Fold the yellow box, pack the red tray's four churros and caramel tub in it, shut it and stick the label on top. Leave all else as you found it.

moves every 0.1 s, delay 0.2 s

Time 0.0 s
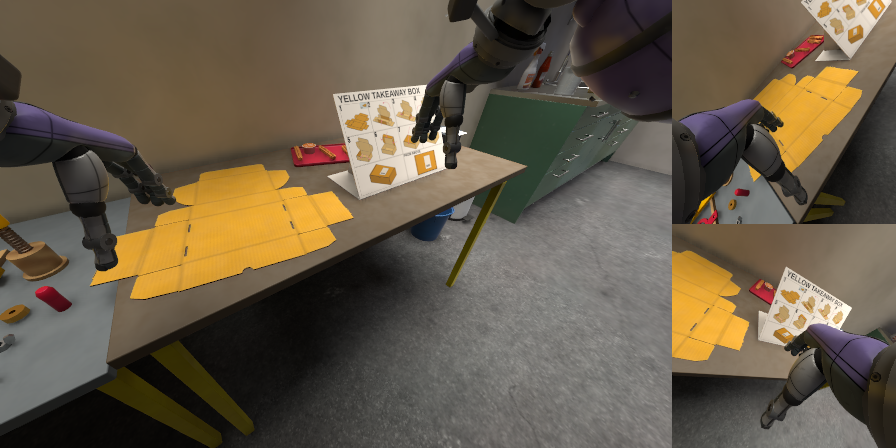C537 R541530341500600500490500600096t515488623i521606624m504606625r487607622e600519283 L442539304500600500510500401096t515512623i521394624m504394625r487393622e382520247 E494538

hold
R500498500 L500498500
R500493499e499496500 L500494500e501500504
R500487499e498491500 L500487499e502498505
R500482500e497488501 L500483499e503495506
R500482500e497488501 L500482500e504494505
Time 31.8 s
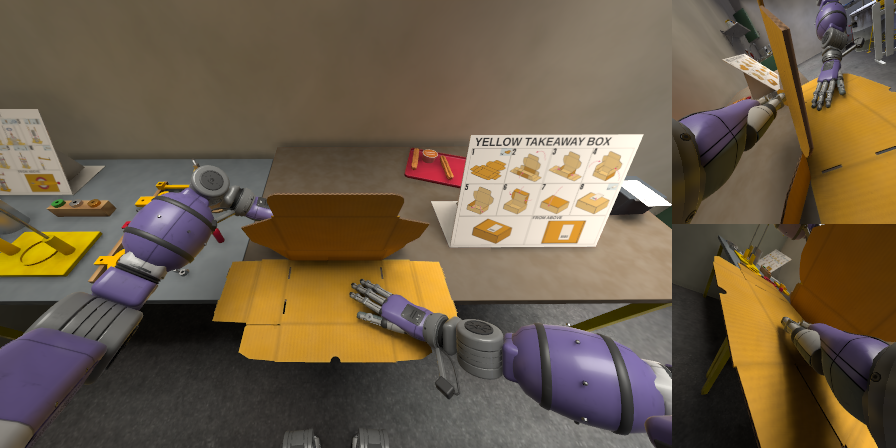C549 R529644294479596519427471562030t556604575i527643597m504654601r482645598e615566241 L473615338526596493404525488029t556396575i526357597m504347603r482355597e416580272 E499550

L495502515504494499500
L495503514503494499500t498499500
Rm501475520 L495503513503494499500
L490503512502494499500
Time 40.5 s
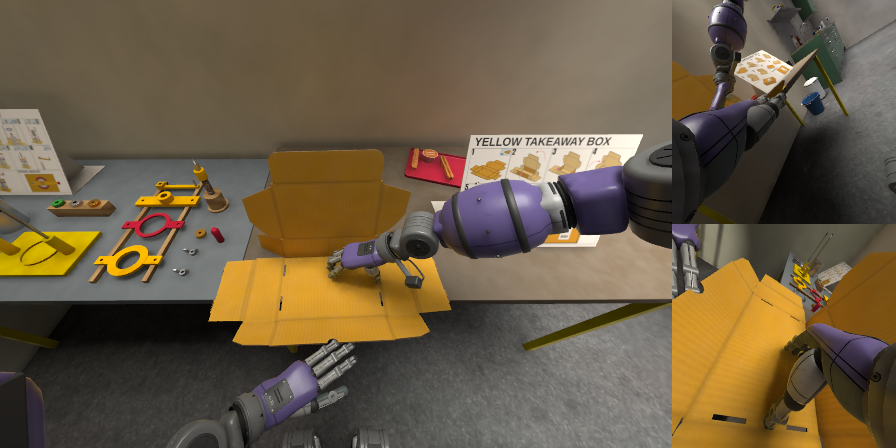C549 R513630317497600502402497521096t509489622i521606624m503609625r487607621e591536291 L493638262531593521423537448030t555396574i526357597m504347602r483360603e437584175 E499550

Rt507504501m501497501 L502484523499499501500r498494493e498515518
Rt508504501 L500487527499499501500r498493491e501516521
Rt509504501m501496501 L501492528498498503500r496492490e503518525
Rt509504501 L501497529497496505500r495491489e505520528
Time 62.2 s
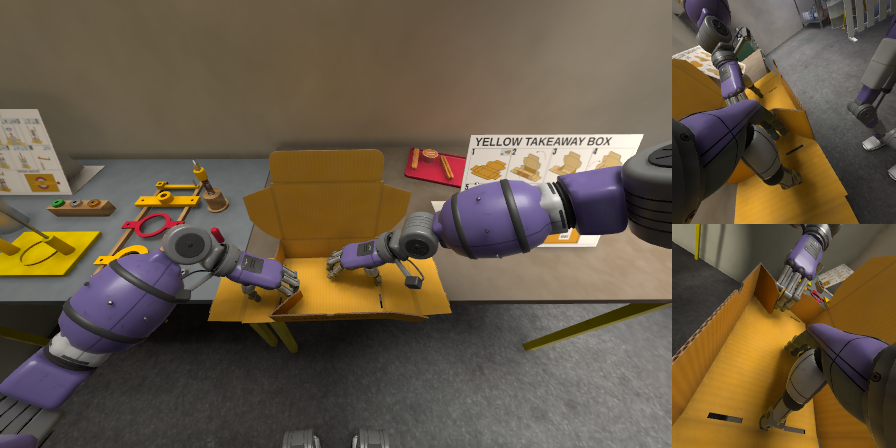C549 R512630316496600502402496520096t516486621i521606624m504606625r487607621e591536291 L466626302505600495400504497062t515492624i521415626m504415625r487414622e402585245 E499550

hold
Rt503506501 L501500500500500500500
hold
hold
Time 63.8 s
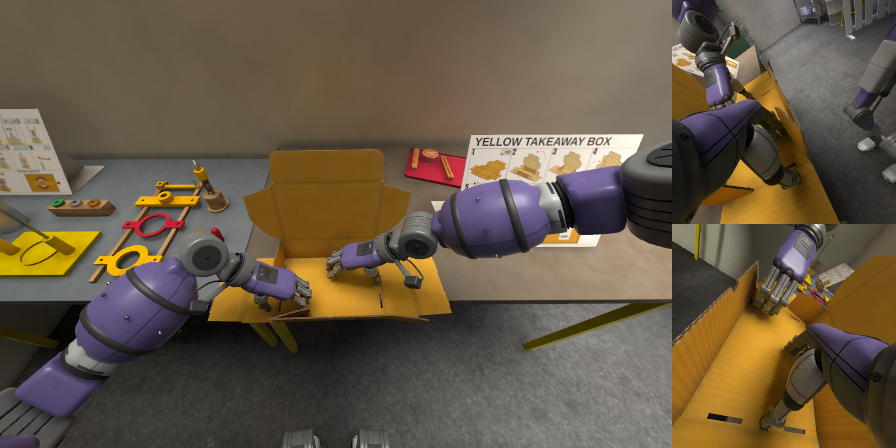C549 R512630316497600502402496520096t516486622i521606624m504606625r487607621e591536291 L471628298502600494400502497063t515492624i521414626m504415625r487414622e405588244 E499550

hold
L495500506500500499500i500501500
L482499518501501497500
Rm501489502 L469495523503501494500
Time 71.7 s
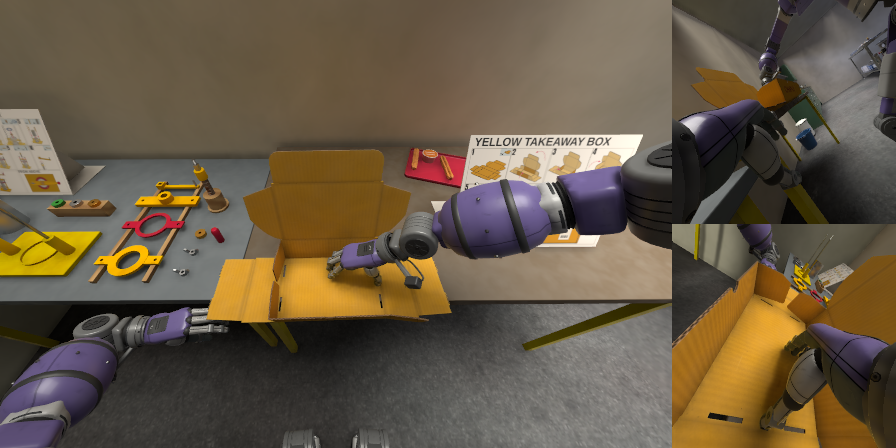C549 R512630316497600502402496521096t516486621i521606624m504607625r487607621e591536291 L425650290563577513425564485062t515492624i522415626m504414625r487414622e406591230 E499550

L520473502500502500500
L518473502500504500500
Rm501489502 L517472503500505499500
L517471504500505499500
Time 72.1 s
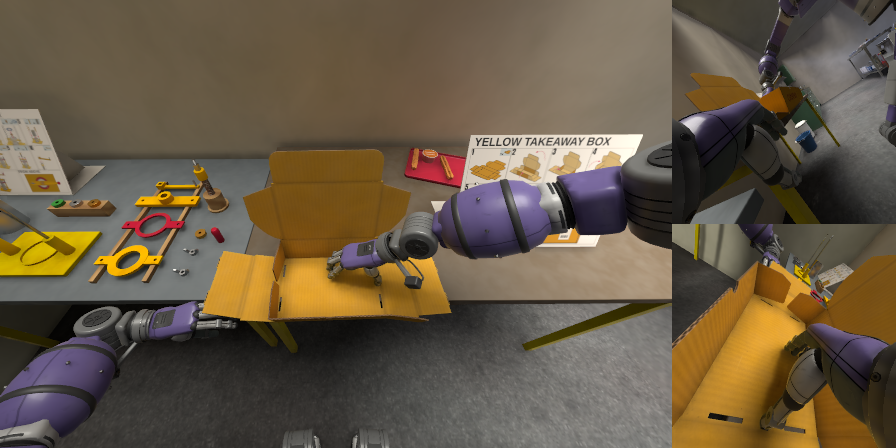C549 R512630316496600502402496521096t516486621i521606624m504607625r487607621e591536291 L434639291563577512424564487062t515492624i522415626m504415625r487414622e404590222 E499550

L517472504500506500500
L518474505500506500500
Rm500488502 L520476508500506500500
L520479514500505500500
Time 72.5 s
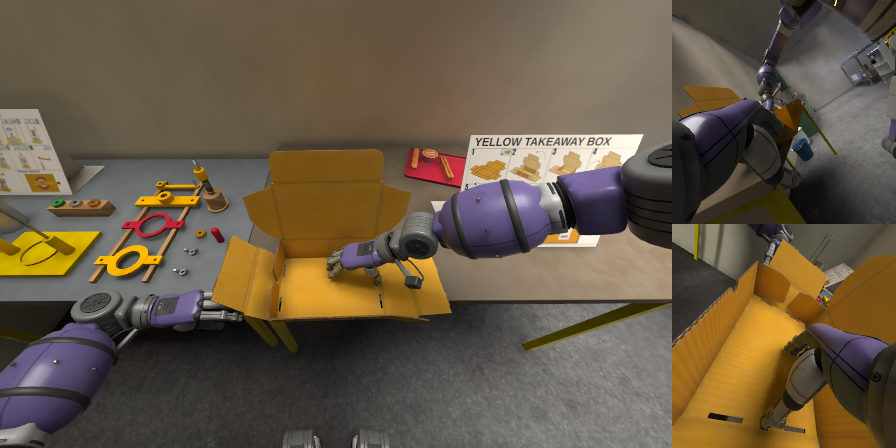C549 R512630316496600502402496521096t516486621i521606624m504607625r487607621e591536291 L442627291563577506423564493062t515492624i522415626m504415625r487414622e403588222 E499550

L519481519500504499500
L517483523m500498500
Rt500506501 L516484525m500497500
L516484523
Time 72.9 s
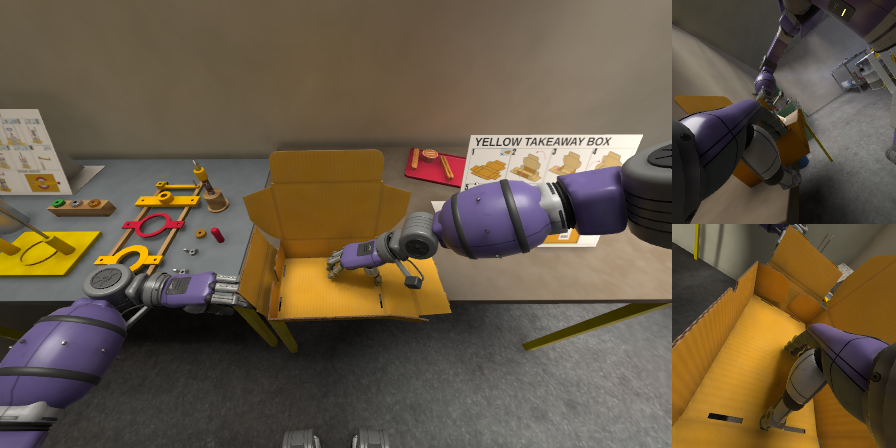C549 R512630316496600502402496521096t516486621i521606624m504606625r487607621e591536291 L450618297564577502423564499062t515492624i522415626m504416625r487414622e403589229 E499550

L516485519
L517485517
L517486515
L519493511500500504500i499498499
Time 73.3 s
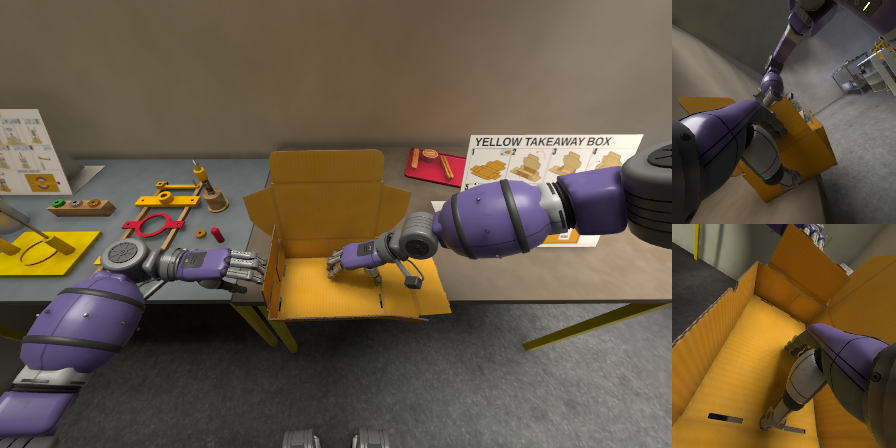C549 R512630316496600502402496521096t516486621i521606624m504606625r487607621e591536291 L457611306564577502423564499062t515492624i522416626m504414625r487414622e406590237 E499550

L522502507500499507500i499497499e501499507
L523507505500499504500i499496500
Rt500507502 L519510503500500500500m500498501
L512508502i500497500
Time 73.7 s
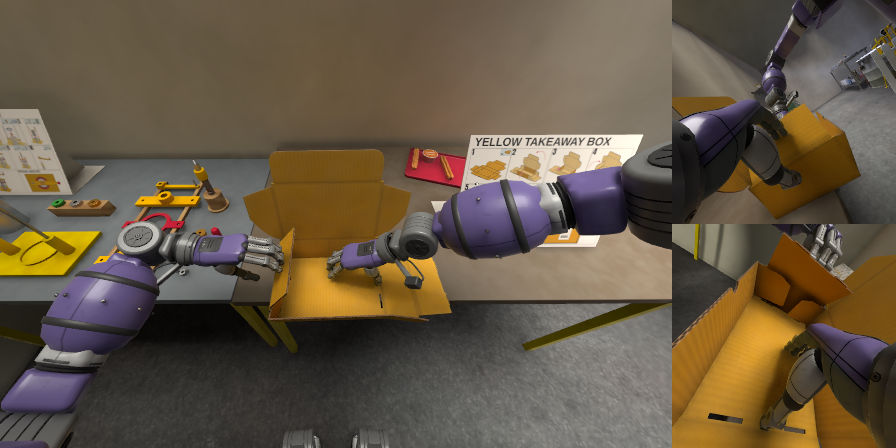C549 R512630316496600502402496521096t515486621i521606624m504606625r487607621e591536291 L466608310560580502420560498062t515492624i521416625m504415625r487414622e407590241 E499550

L504504501500500499500i500500501
Li500501500
hold
Rm501489501 L501501501
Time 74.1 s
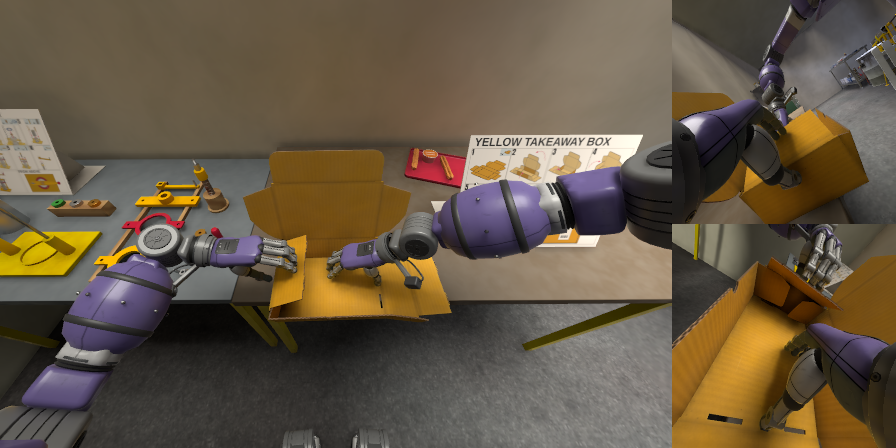C549 R512630316496600502402496521096t515485621i521606624m504606625r487607621e591536291 L470611310561579502421561499064t515492624i521413626m504414625r487414622e409592241 E499550

R504510495t499512504i500497501m500492501r500496500 L501502501499500502500
R504493495t500510503i500491501m500490500r500490500e511504492 L502506501499500505500
R506474494499499501500i500486501m500487500r500487500e520495487 L503508501500500507500
R514462489500496506500t501502501i500487500m500489500r500487500 L503505501500500505500m500502500
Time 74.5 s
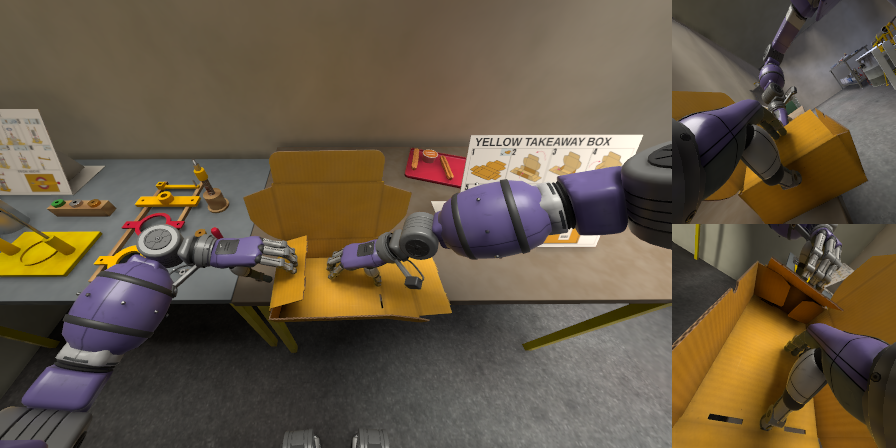C549 R513629315497600501402497521094t514492624i521602625m504600626r487602621e593536290 L470612310559581501419559498064t515492624i521414625m504412626r487414622e409591241 E499550

R524461481501493509500t500499500i500489500m500489500r500488500 Lm500504500
R530463476501492510500t500510501i500498501m500498500r500496500 Lm500505500
R530468474500492510500t500527501i500492501m500497500r500498500 L500502500500500501500m499505500
R528476467500492508500t500502500i500498500m500497500r500498500 Lm499506500
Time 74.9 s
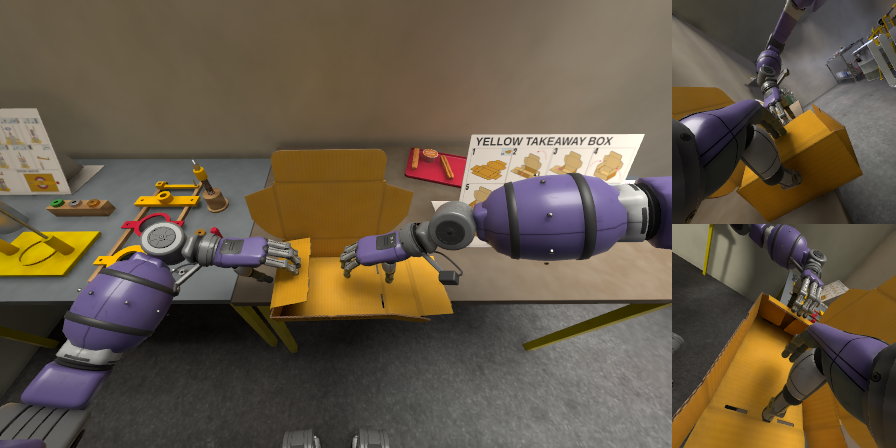C549 R521612308487599502402486513076t515496625i521588626m504588625r487588621e609533275 L470612310555583502417556498064t515492624i521414625m504411626r487414622e408591242 E499550

R525487460500493505500t500499498i500500499m500496500
R523496454500495503500i500501499
R521501452499496502500t500503499 Lm500505499
R520503453499496502500t500504500 Lm501506499
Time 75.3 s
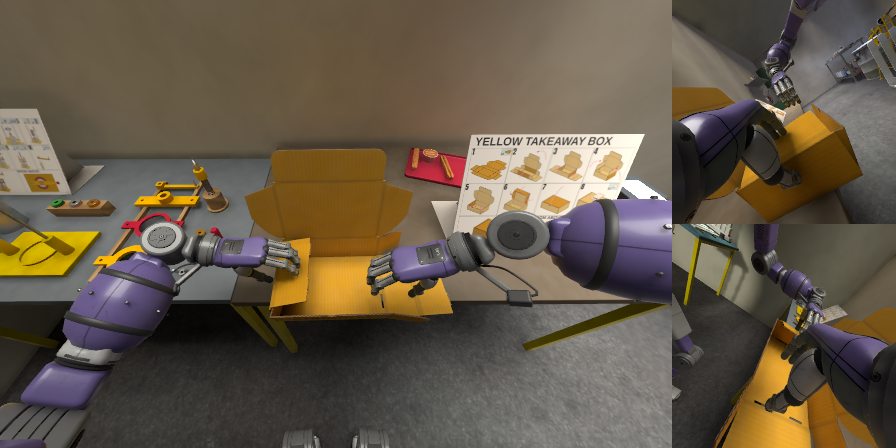C549 R532605292478597502403478503066t515504625i521586625m504585625r487586621e621535254 L470612310555583502417555498063t515492624i521414625m503413626r487414622e408591242 E499550

R516508458499496501500t500513500i500493500m500497500
R503521473499496500500t501523498i500487499m500493499
R490532491499496500500t500499500i500501500m500501500e494509523
R487532503499497500500m500503500e490511533
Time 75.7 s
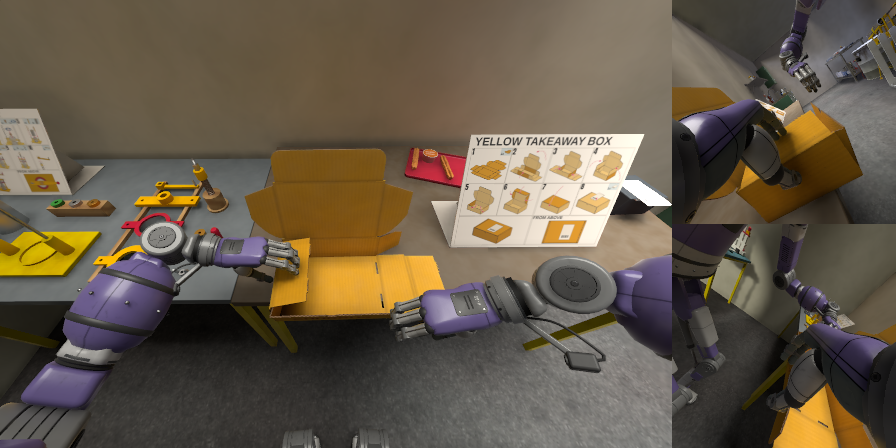C549 R537610275476597500403476497049t515517624i521579625m504582625r487586621e625535241 L470612310555583502417555498062t515492624i521414625m504416625r487414622e408591242 E499550

R489525509500498500500 Lm500503500
R494513511i500503500
R498503514
R500499515 Lm500502500
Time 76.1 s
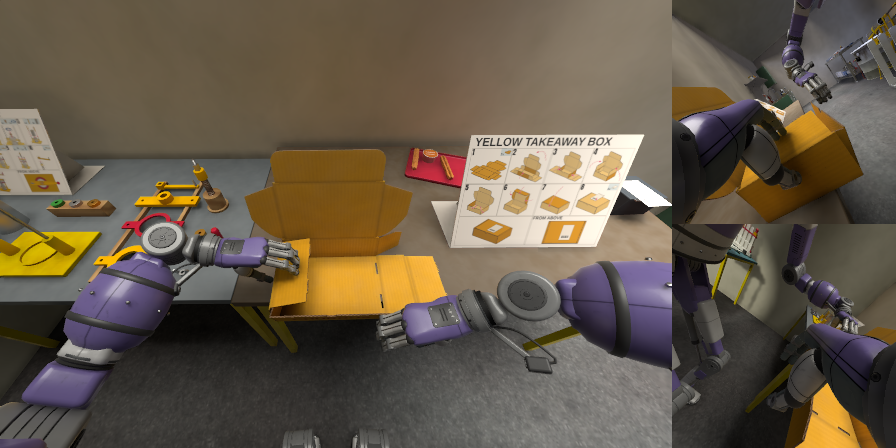C549 R533620277476597498403476494061t515509625i521585625m504585625r487586621e621539252 L470613310555583502417555498062t515492624i521414625m504416625r487414622e408591242 E499550

R500499514
R500499509
hold
Lm500501500
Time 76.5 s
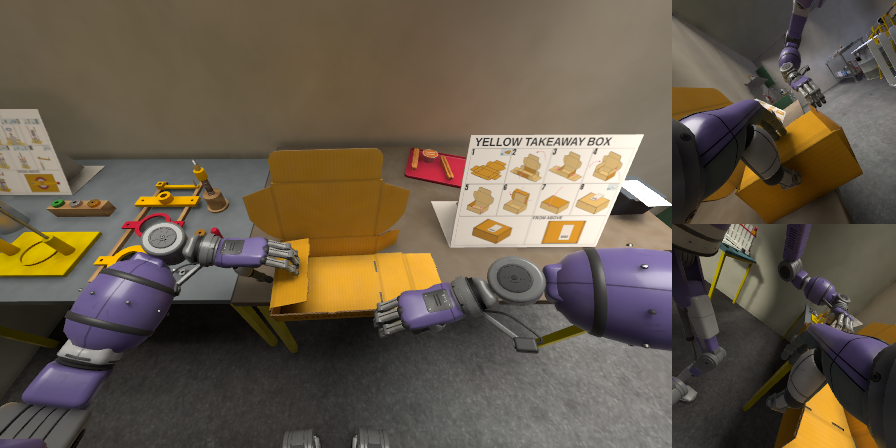C549 R533620283476597498403476494061t515508625i521585625m504585625r487585621e620540254 L470613310555583502417555498062t515492624i521414625m504416625r487414622e408591242 E499550

hold
Rt500497500i500504500m500503500r500504500 L500502500500500501500m500500501
Rt500491500i500509500m500509500r500510500 L502504500500498503500
R499498499t500486500i500514500m500514500r500517500 L505506501500497506500
R496488494500498502500t500483499i500516499m500517500r500518500 L505507501500498507500
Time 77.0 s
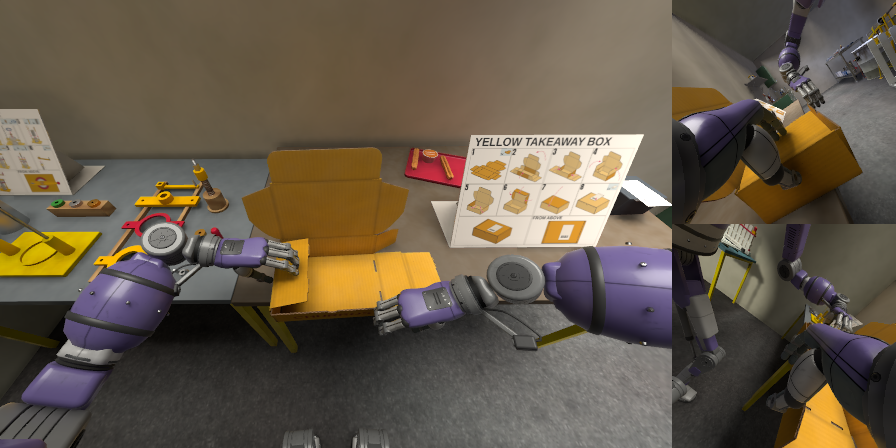C549 R533620283476597499403476494065t515507625i521587625m504587625r488587621e620540254 L470613310554584502416554498062t515492624i521414625m504416625r487414622e408591241 E499550

R492478491500497503500t500488498i500512499m500513500r500511500 L504507501499499506500m501501500
R485471497499499503500r500505500 L502504500499500504500
R479470509499502502500e496490513 L501502500500500502500
R477480528499505497500t500499500 Lm500501500
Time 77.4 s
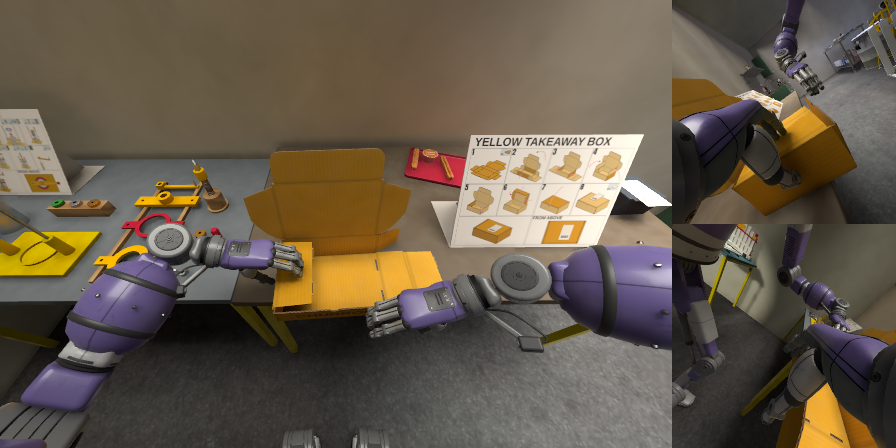C549 R530613281473596498404473492096t515489623i521605624m504605625r487606622e621538253 L472616311547588503412547495063t515492624i521414625m504415626r487414622e408591242 E499550

R479491543500508492500
R479495550500509490500
R480496549500509490500e469481545
R479496550500509490500e463478545
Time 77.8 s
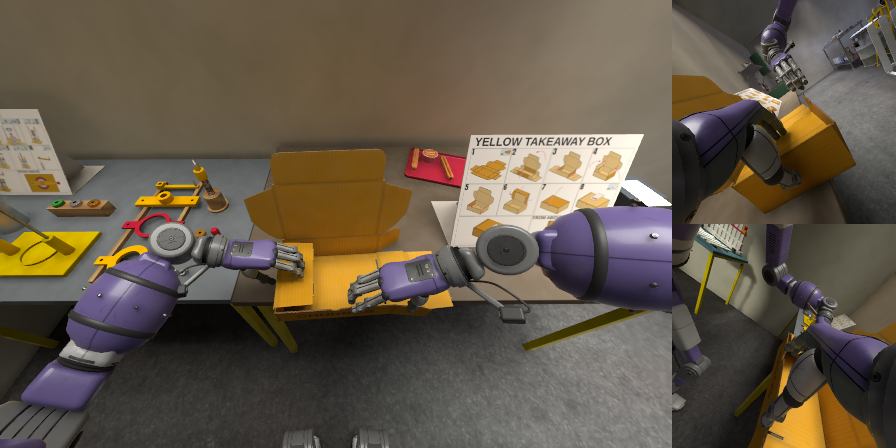C549 R521606294479598499402479501096t515488623i521604625m504606625r487607622e613533269 L472616310546589503411546495063t515492624i521414625m504414626r487414622e408591242 E499550

R481500547500509490500
R487517533500507493500 Lm499501499
R492534520501504496500
R497545508
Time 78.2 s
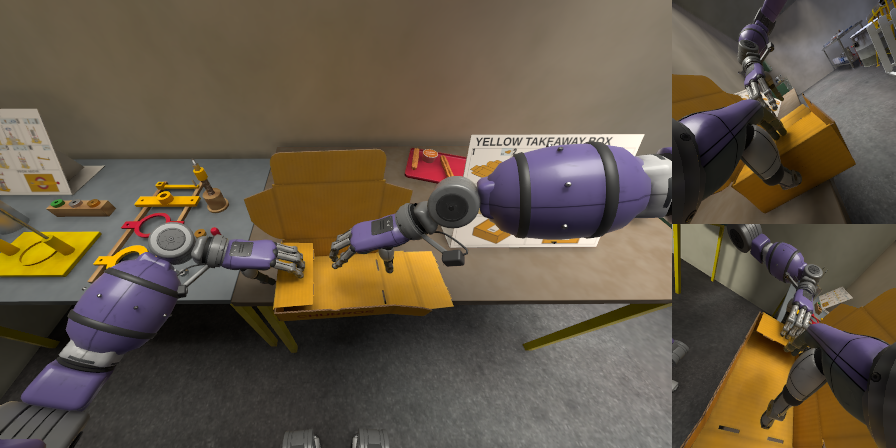C549 R514605315494600500401494513096t515488623i521604625m504606625r487607622e599527286 L472616310546589503411546495063t515492624i521414625m504414626r487414622e408590242 E499550

R500547502e488526507
R501540499500500500500e491522504
R501529500
R501523500 Lm500502501
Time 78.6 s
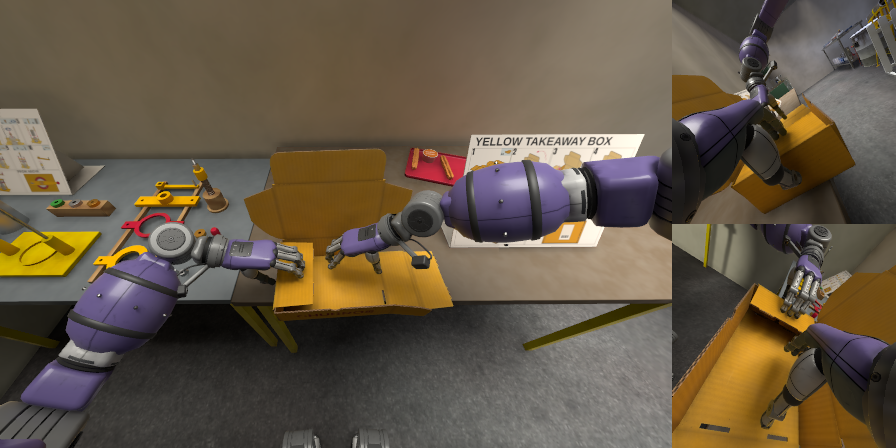C549 R512624318496600500401496515096t515488623i521604625m504606625r487607622e593537289 L472616310546589503411546495063t515492624i521414625m504414625r487414622e408590242 E499550

R500518500 Li501500500
R501514499
Lm501502500
Rt499504501m499503501
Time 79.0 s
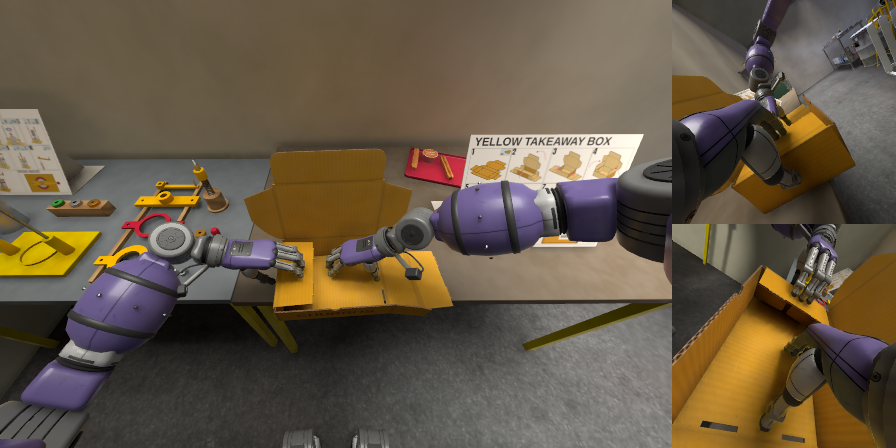C549 R512630319496600501401496515096t516484622i521604625m505604625r487607622e592541290 L472616311546589503411546495063t515492624i521414625m503414625r487414622e408591242 E499550

Rt499505502m499504501 Lm501502500
Rt499506502 L501501501t500496500i499504500m500501500r500503500
Rt499507502m498505501 L506502502500500502500t500490500i499509500r500509500
Rt499507502 L510503503500500504500t500487500i500512500m501500500r500512500
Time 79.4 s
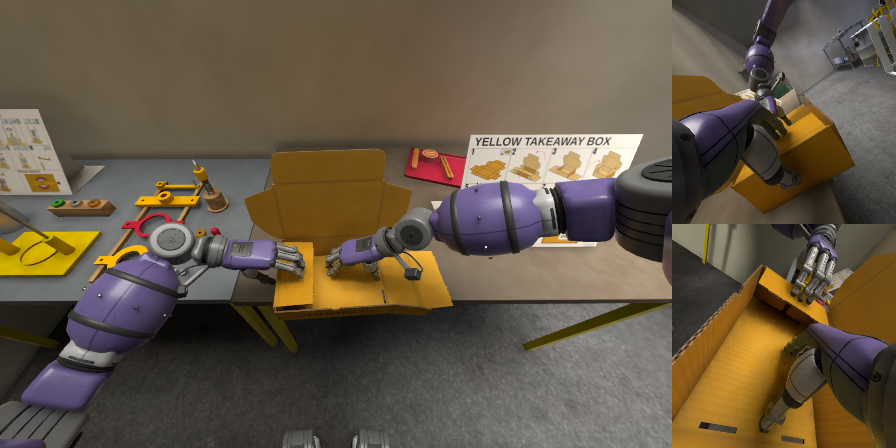C549 R512630319496600502401496516096t516484622i521604625m505604625r487607622e592541290 L472616311546589503411546495063t515492624i522415625m504415625r487414622e408591242 E499550

Rt499508502 L507505503499500507500t500488500i500498500m500499500r500512500
Rt499509503m498506501 L504507503499500509500t500491500i500501500m500502500r500501500
L503509502499500510500r500497500
Rt499510503 L503510502499500511500t500494499i500503500
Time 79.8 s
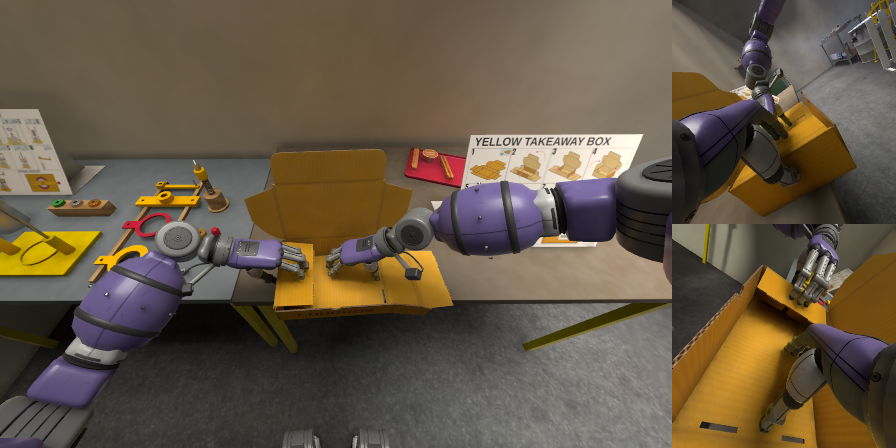C549 R512630319496600502401496515096t515484622i521604625m504604625r487607622e592541290 L474617311539592503408539495055t516487625i521421625m504415625r487426622e408590245 E499550

Rt499510503m498507501 L502511502499500512500r501500500
Rt499510503 L502511502499500512500r501500500
Rt499510503 L501510502499500510500
Rt499510503m498507500 L500509501499500508500r499500500
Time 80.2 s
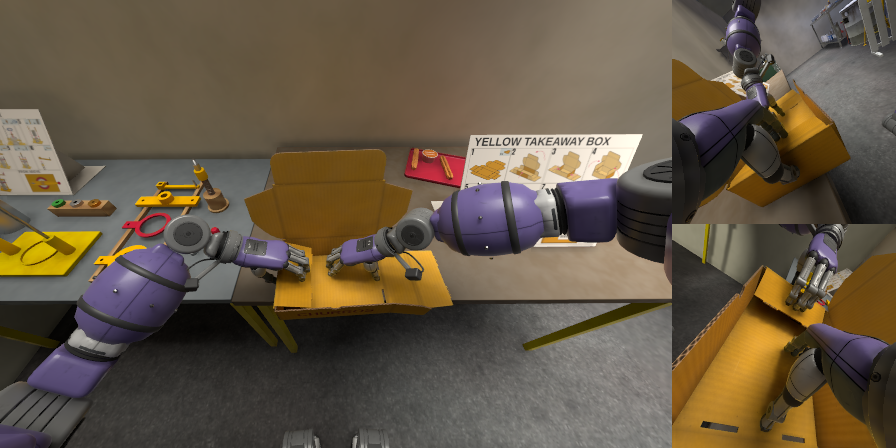C549 R512630319496600502401495516096t515486622i521604625m504605626r487607622e592541290 L473620311523597502403523494049t516484624i521423625m504417625r488423622e407588248 E499550

L499509502499500508500t500494500i500502500m500504500r499501500
Rt500510503 L498508502499500507500
R502514498 L498507501499500507500t500495500i500502500m500504500
L498508501500500506500t500495500i500502500m500503500r500501500
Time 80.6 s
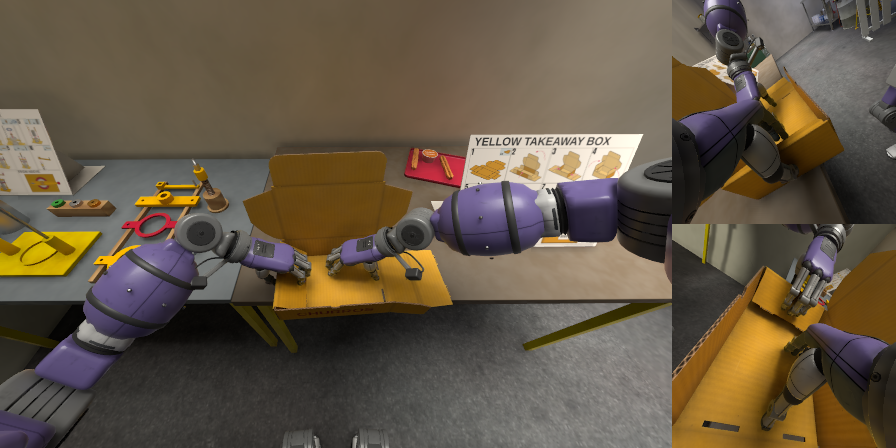C549 R512630319496600502401496516096t514487623i521604625m504608626r487607622e592541290 L472622311510599501401510494043t516481624i521426625m504419625r487424622e407588250 E499550

Rt501510503 L497513501500500506500i500502500m500503499
L496518501499500505500t500496500i500502501m500503500r500501500
Rm498503500 L496513501499500503500i500503501m500503500r500501500
Lt500496499i500503500m500503500
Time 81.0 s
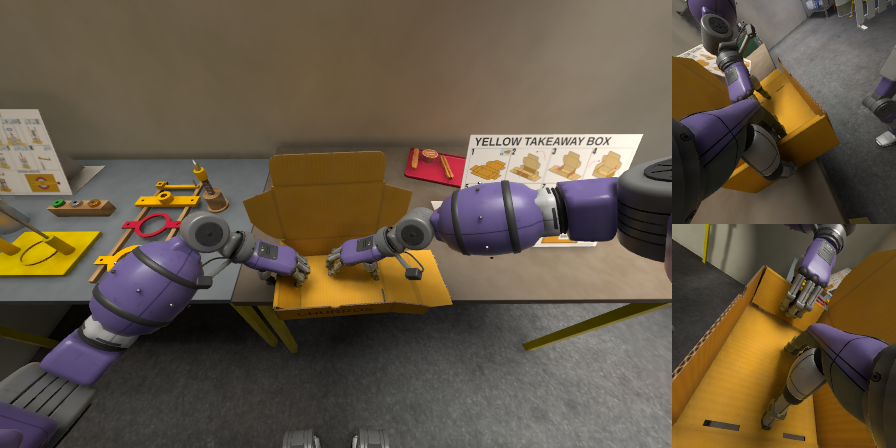C549 R512630319496600502401496516096t514488623i521604625m504608626r487607622e592540290 L471626311502600501400502494035t516476624i521429624m504423625r487425622e408588251 E499550

Rm499502500 Lt500495499i500504499m500504499r500501500
Rt502510503m499501500 Lt500494499i500504499r500501500
Lt500494499i500505500m500503500r500502500
L499502502500500499500t500493498i500506499m500502500
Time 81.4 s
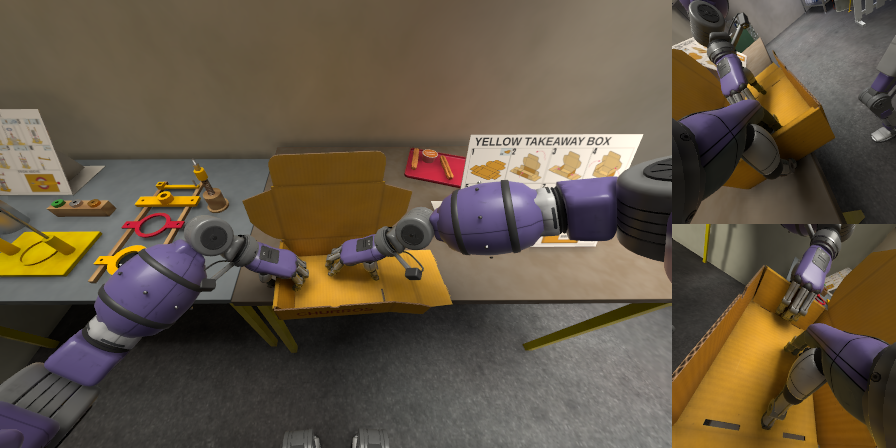C549 R512630319496600502401496515096t514488623i521604625m504609625r487607622e592540290 L470628311500600500400500494029t516473623i521431625m504427625r487426622e408588251 E499550

Rm499500500 L498501502t500491498i500507499m500502500r500502500
L498501501500500498500t500490498i500508499m500503500r500502500
Rm499499501 L498501501500500498500t500489498
L498501502500500498500t501488497i500510498m500503500r500502500
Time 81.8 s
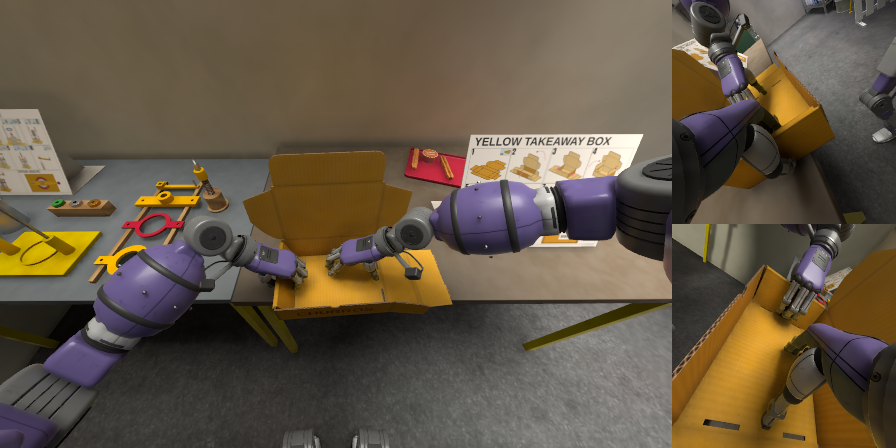C549 R512630319497600501401497515096t514488623i521604625m504609624r487607622e591540291 L470628311502600501400502494025t516471623i521432625m504430624r487428622e407588250 E499550

Rt502510502m499498501 L498501502500501498500t501487496i499512497m500504499r500502500
Rm499498501 L498501501500501498500t501486496i499514497m500505499r500503499
Rm499497502 L498501501500500498500t501485495i499514496
L498500501500500498500t501484495i500515496m500505498r500502500
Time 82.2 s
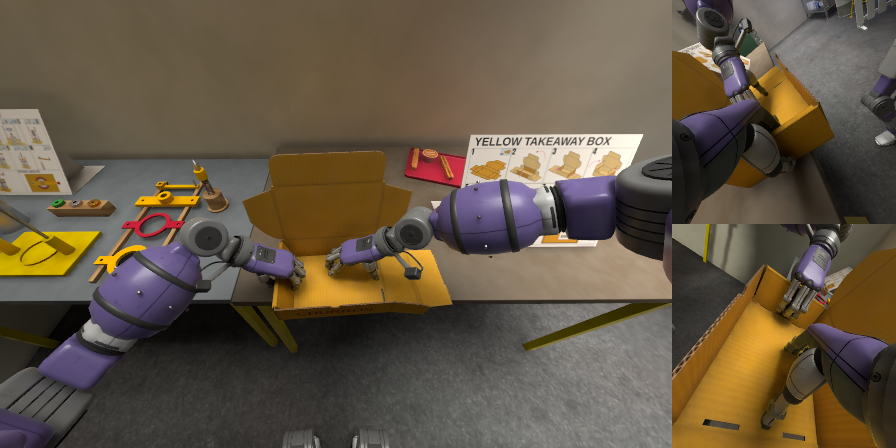C549 R512630319497600501401497515096t515487623i521604625m504608624r487607622e591540291 L470627311505600501400505495023t516469623i521432626m504431625r487430622e407588249 E499550

Rt502511503 L498500501500500498500t501483494i500515495m500506498
Rm499496502 Lt502483494r500502500
Lt502482494i499514496r500502500
Rt502512504m499496502 Lt502482494m500503499r500503499
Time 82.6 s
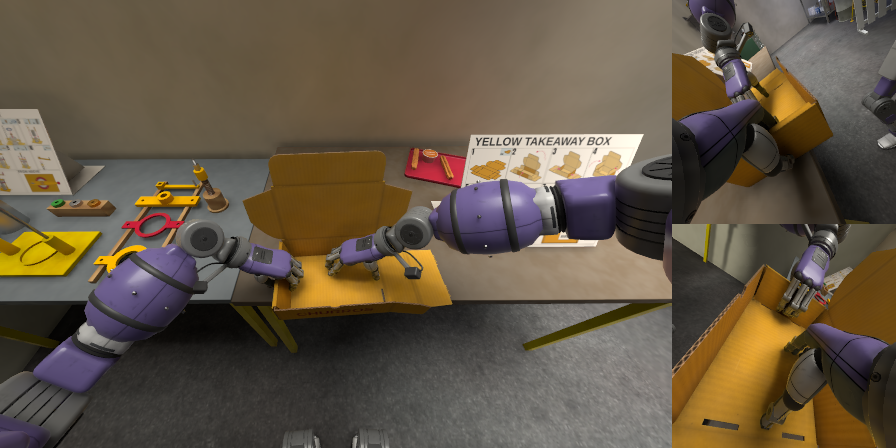C549 R512630319497600502401497515096t515487622i521604625m504608625r487607622e592540290 L469628311508600501400508494015t516466622i521437625m504435624r488432621e406588248 E499550

Lt502481493i499512496m500503499
Rm499496502 Lt502480492i499513495m500504499r500502500
Lt502478491i500514495
Rt502513504m499495502 Lt503477491r500502500
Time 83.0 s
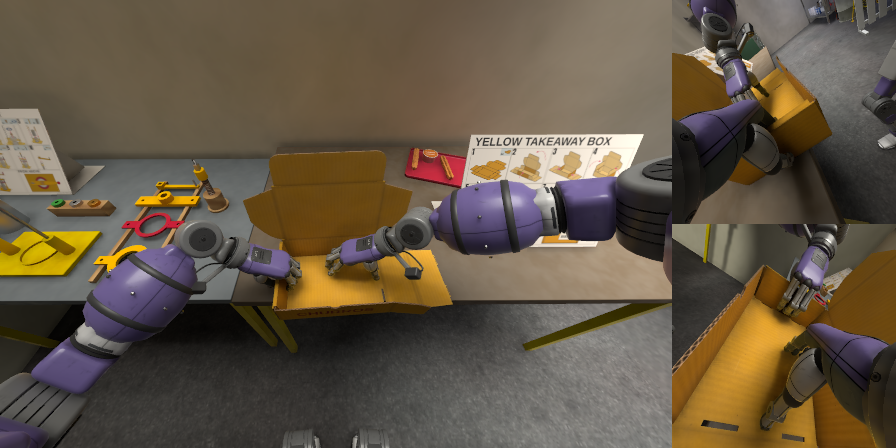C549 R512630319496600502401496515096t515487623i521604625m504608625r487607622e592540290 L468628311508600501400508494010t516464622i521440624m504438623r488435620e406588248 E499550

Lt503476490i500515495m500504499r500503500
Lt503475489i499515494m500504499
Lt503474488i498515494m500504499r500502500
Lt503473488i498516494m500504499r500503499
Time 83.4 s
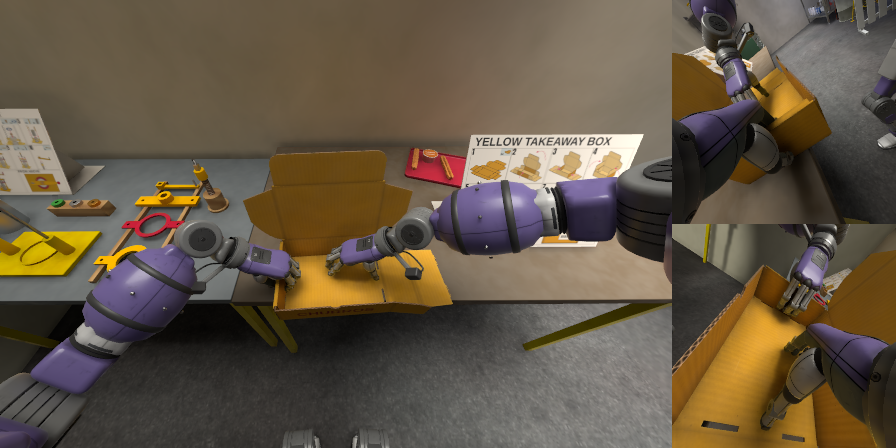C549 R512630319496600502401496515096t515487623i521604625m504607625r487607622e592541290 L468628311508600501400508494005t516462622i522443624m504441623r488438621e406588248 E499550

L503498502t503472486i499516493m501505498
Rm499495501
Rm499494501 L503499502t504472486r500501500
Rt503514503
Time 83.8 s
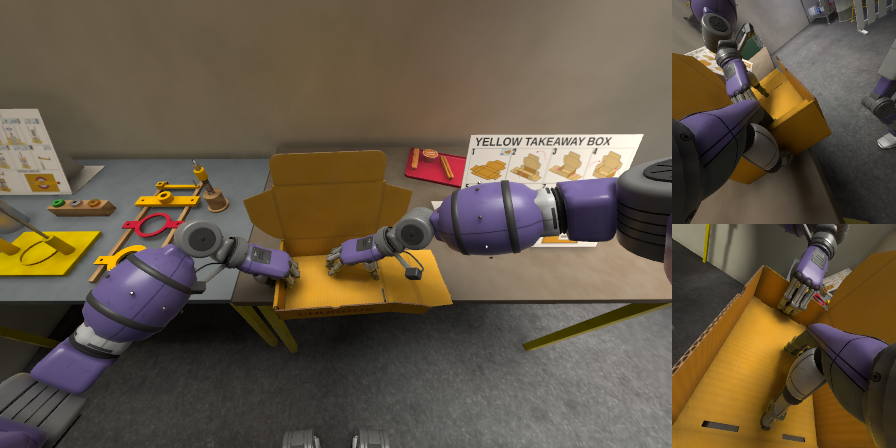C549 R512630319496600502401496515096t515487623i521604625m504607625r487607622e592541290 L468628311508600501400508494004t515461623i520443624m504442623r488441620e406587248 E499550

Rt503514504m499494502
Rt503515504
hold
hold
R502508497t503515504 Lr500502500
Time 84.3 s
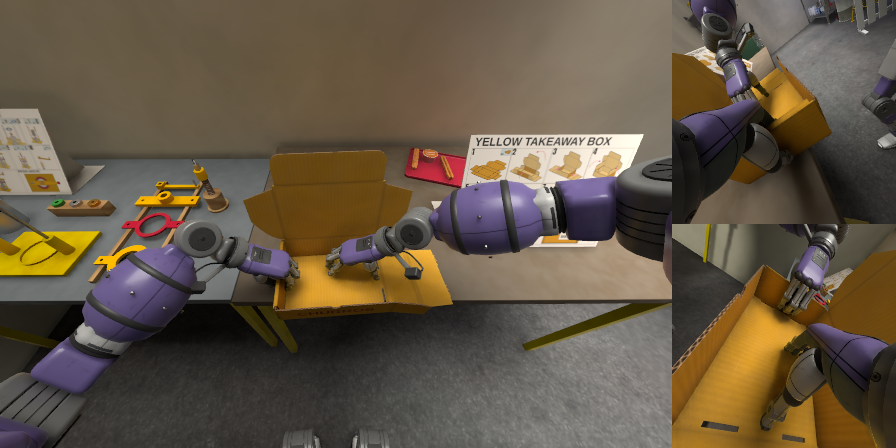C549 R512630319496600502401496515096t515487623i521604625m504607625r487607622e592540290 L468628311508600501400508494004t516461623i521443624m505442623r488441620e406587248 E499550

R502503496
R502502494499502500500t503515504m500493502 L502499500500501499500
R501503492499503500500 L501499499500503499500
R499503489499504500500t503512503m501494501e502499498 L500499497500504500500r501503499
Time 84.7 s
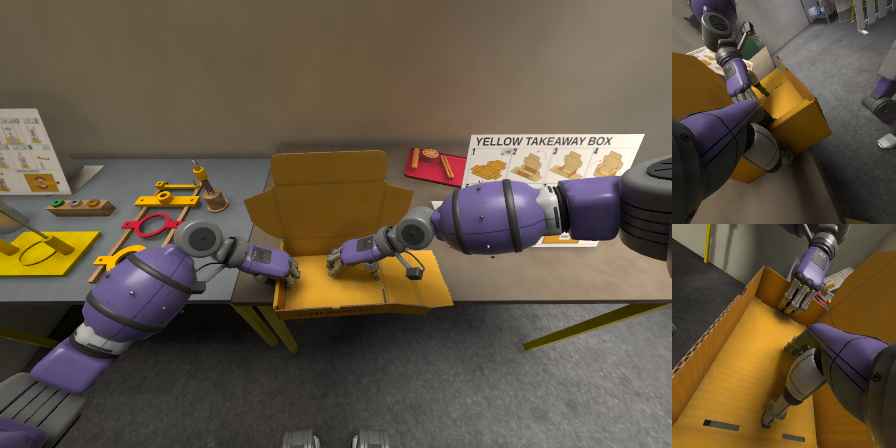C549 R513629318497600501401497516096t515490624i521604625m503606626r487607622e592539290 L468627310508600501400508495004t516461623i521443624m505442623r487441621e406587248 E499550

R499503487499505500500 L500499497500505500500
R499503487499505501500t503510502 L501499497500505500500
R499504489499504501500t503507501m501496500 L501499498500504500500
R499503493e502505498
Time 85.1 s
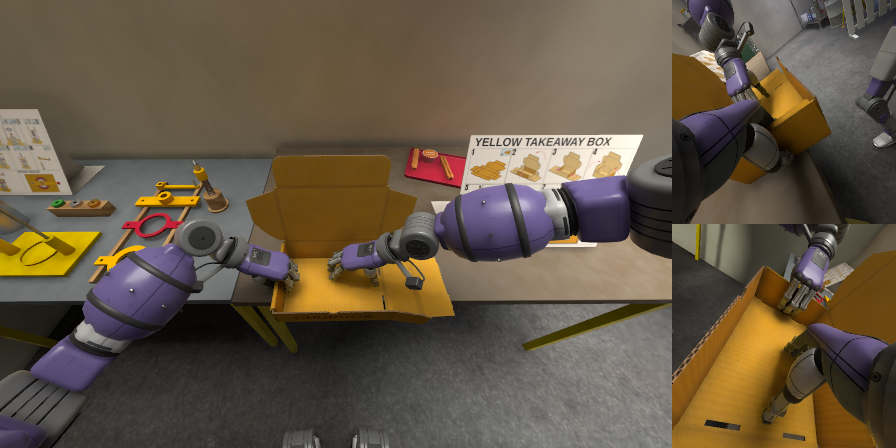C549 R513630314497600501403497522096t515492624i521604625m503604626r487607622e594539289 L468628309508600500400508502004t516461623i521443624m505442623r488442621e406587249 E499550

Rt504507502m502499500e500502500
Rt504506502 L501499500500500499500
Rm502501500
Rt503506501
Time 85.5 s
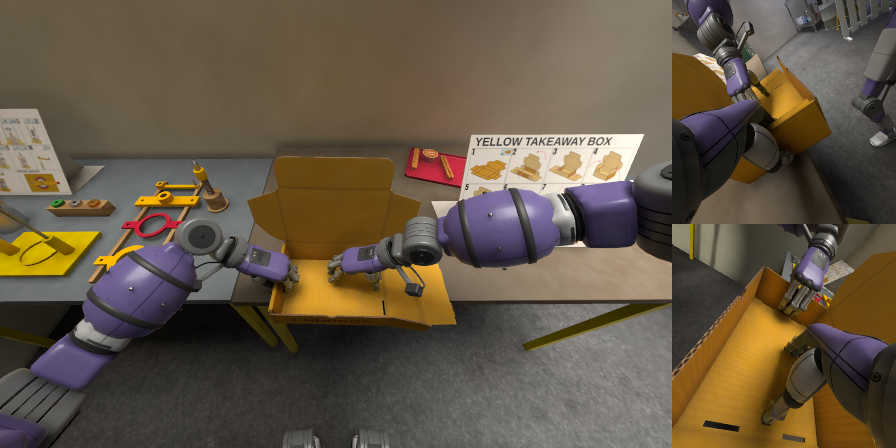C549 R512630313497600501403496524096t516491624i521604625m504603626r487607622e595539288 L468627309508600500400508503004t516461623i521443624m505442623r488442621e406587249 E499550

Rt503505501m501502500
Rt503504501m500502500
Rm500503500
Rt502503501
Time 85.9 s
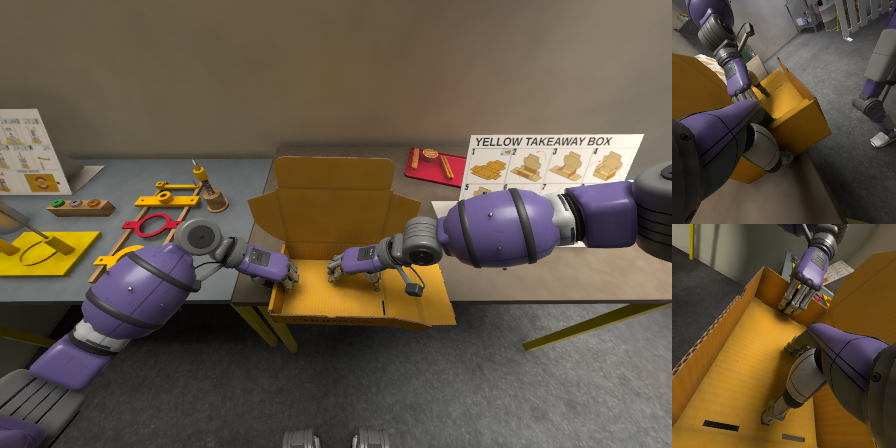C549 R512630313497600501403496524096t515490624i521604625m505604626r487607622e595539288 L468627309509600500400509503004t516461623i521443624m505442623r488442621e406587249 E499550

R500503498m500504500 Lt504473487i499516493m500506498
R500505498 L502499501500500501500t502486495i500508497m500503499r500502499
R500508498t503503501 L502499502500500504500t500499500i501500500m500500499r500501500
R501510498t503503501 L503498502500500505500t500501500i500499500m500499500r500499500
R502513498m499502499 L502496503500499506500t500501500i500498500m500498500r500498500
R502514498 L502488503500500504500t500500499i499498500m500497500r500497500
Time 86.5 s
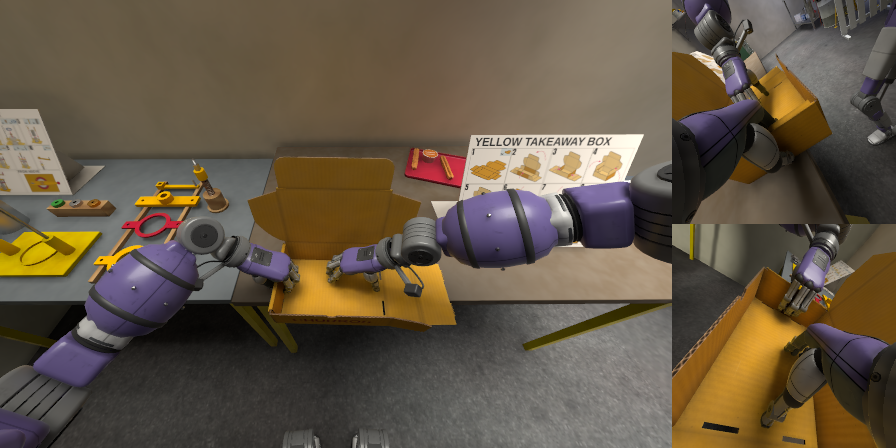C549 R512630313496600501403496524096t515488623i521604625m505606626r487607622e594540288 L468627309504600500400504504008t516464624i521442625m505441623r488442621e406587250 E499550

Rt503504501m499503500 L501476502500500502500t500501499i500497500m500497500r500496500
R503514498 L500467501t499509500i500492500m500491501r500492501
Rt503505501m499504501 L499466500t499511501i500492501m500492502r500492501
L494471499i500493501m500495502
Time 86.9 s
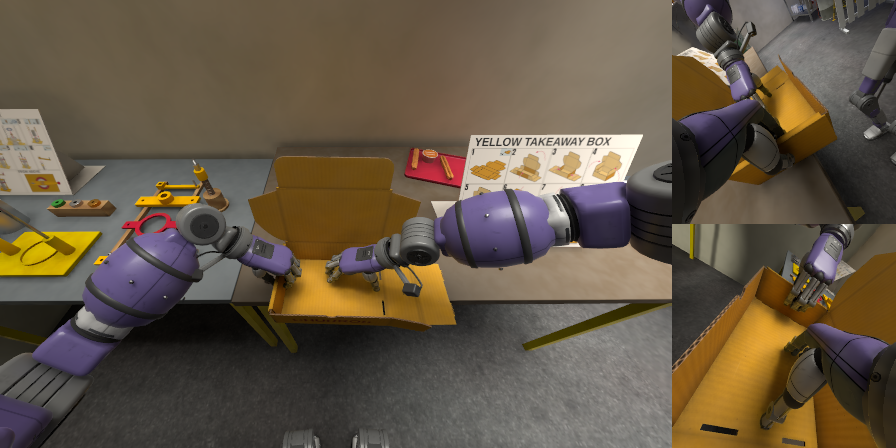C549 R511630313497600501403496524096t515487622i521604625m505605625r487607622e594540289 L468618310500600501400500503015t516467623i521438625m505437623r488437621e405584254 E499550

Rt502506502m498505501 L486481498t500504500m499498501
Rt502506501 L485493498
Rt502505501 L492504499
R503514498499501500500m498506501 L498511501t500500501
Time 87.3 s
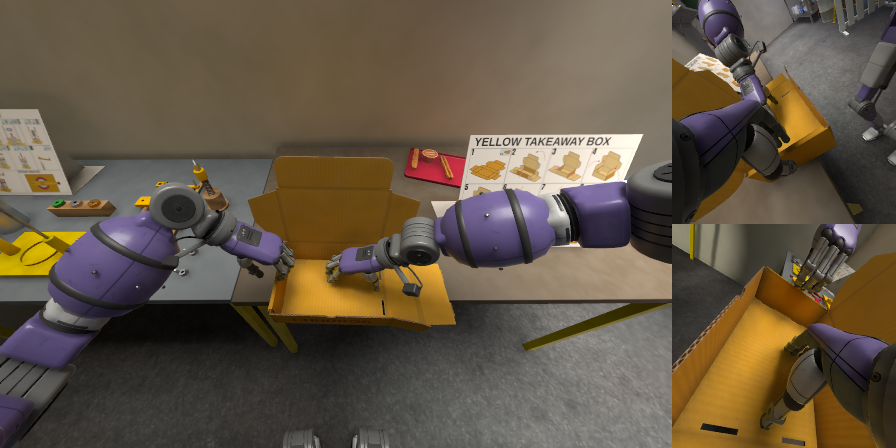C549 R511630313496600502403496524096t515487622i521604625m504605625r487607622e594540289 L464609309500600501400500503030t515476624i521431626m504431625r488431622e401581254 E499550

L500514502t500500501
Rm498505500 L500512501i500499500
Lm500497502
L498511501i500497501
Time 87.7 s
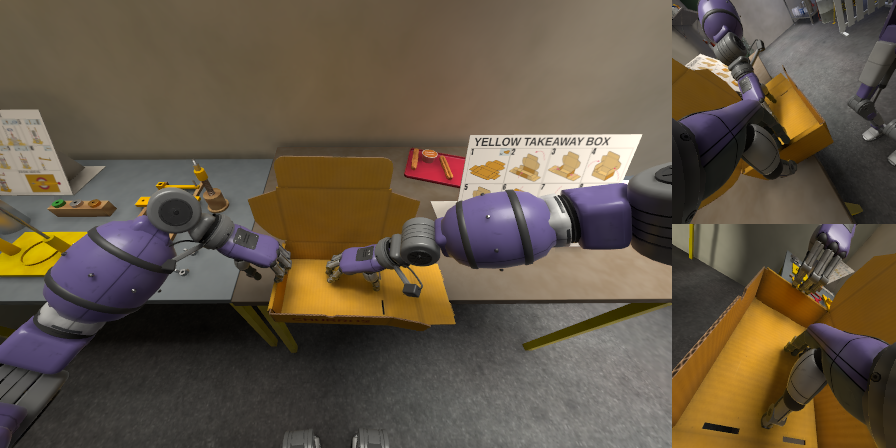C549 R511630314497600502403496524096t514488622i521604625m504607626r487607622e594540289 L464611309501600501400501503028t515476625i521433625m504433623r488431622e401581253 E499550

Li500496501m500496503
R503514498 Lm500495503
Rt504504501m499502500 Li500495501m500495504
Rm500501500 Lm500494504
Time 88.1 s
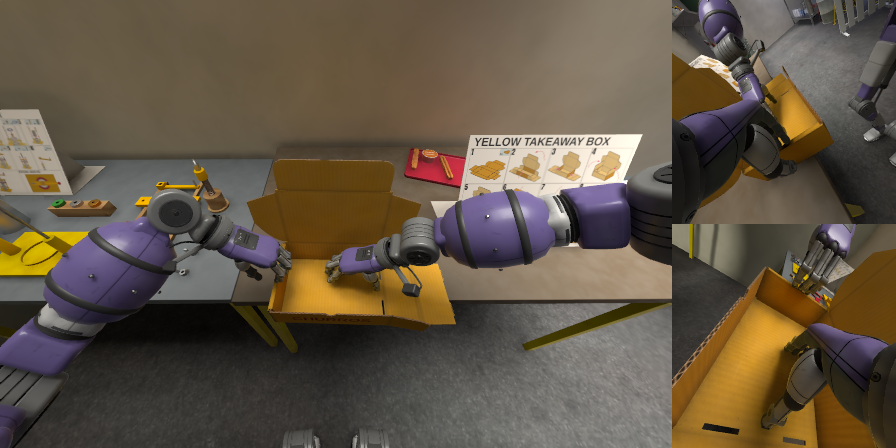C549 R512630313497600502403497524096t514487622i521604625m503608625r487607622e594540289 L464612309502600501400502503028t515476625i521433625m504433623r488431622e401581253 E499550

L498510501i500495501m500494504
Li500494502m500493505
Rm500500501
Lm500492505
Rm500499501 Li500502499
Li500503499m500491506
